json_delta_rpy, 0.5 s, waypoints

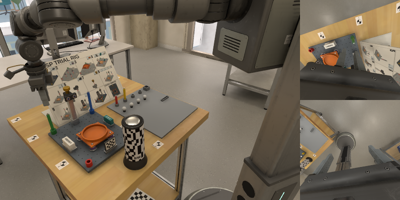R 330 -202 489, 0 0 -100, 0 -100 0, 110. L 339 766 189, 0 1 -100, 100 -2 0, 24. Base. Camera -428 604 601, 80 -28 -53, -34 -94 -1

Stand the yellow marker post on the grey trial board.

{"right": {"position": {"x": -0.3, "y": 0.4, "z": 0.2}, "rotation": {"roll": 0.0, "pitch": -0.2, "yaw": 0.0}}, "left": {"position": {"x": -20.1, "y": -95.1, "z": 4.2}, "rotation": {"roll": -0.5, "pitch": 0.2, "yaw": -0.5}, "grip": 0.31}}
